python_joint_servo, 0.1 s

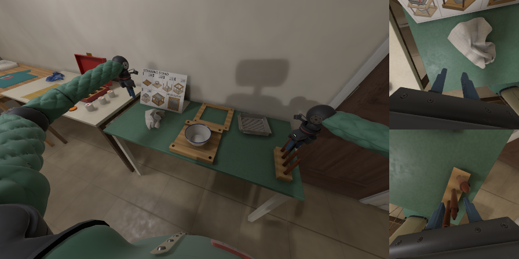R joints 57 74 -66 120 78 -87 21, 618 -428 141, 0 0 -100, 40 -92 0, 45. L joints 69 56 -62 76 76 -96 -19, 880 565 202, 0 0 -100, -58 -81 0, 35. Torso joints 681. Base. Camera 143 12 683, 69 10 -71, 15 -99 0
right.servo_j([0.997, 1.293, -1.157, 2.102, 1.366, -1.521, 0.371])
right.gripper.move(0.045)
left.servo_j([1.203, 0.975, -1.087, 1.330, 1.324, -1.683, -0.328])
left.gripper.move(0.035)
torso.move(0.681)
base.move(0.000, 0.000, 0.000)

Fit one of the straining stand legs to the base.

right.servo_j([1.009, 1.292, -1.205, 2.094, 1.348, -1.486, 0.373])
left.servo_j([1.204, 0.975, -1.087, 1.331, 1.325, -1.685, -0.328])
torso.move(0.680)
